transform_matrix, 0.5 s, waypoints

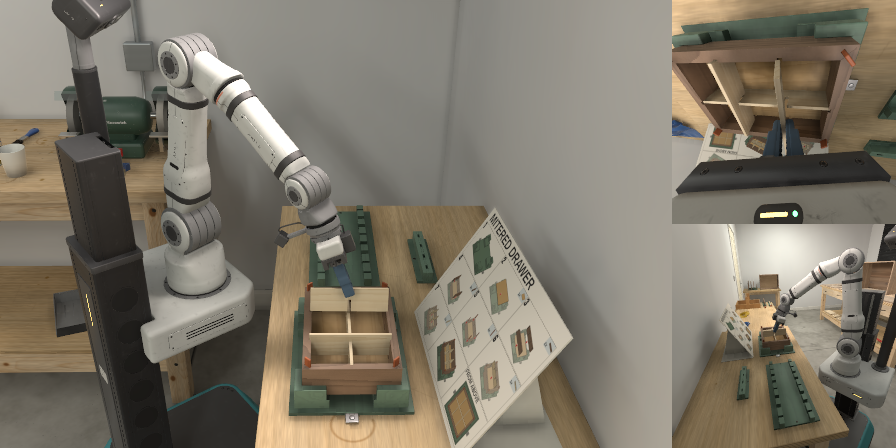R 179 -443 974, 16 -37 -92, 58 78 -21, 5. Camera -509 -1266 1717, 55 68 -48, 78 -62 1
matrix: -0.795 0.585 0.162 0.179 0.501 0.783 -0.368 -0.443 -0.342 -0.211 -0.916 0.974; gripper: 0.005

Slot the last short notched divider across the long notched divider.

matrix: -0.784 0.596 0.176 0.180 0.507 0.777 -0.374 -0.441 -0.359 -0.204 -0.911 0.972; gripper: 0.000
